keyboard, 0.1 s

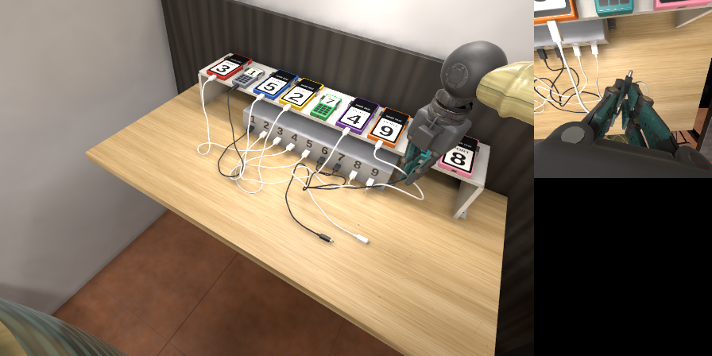R 336 445 447, 0 100 0, 59 1 -81, 9. Camera 1427, 4 73 68, 100 -6 0

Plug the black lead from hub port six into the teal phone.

> d5 f4 w4 q7 x4
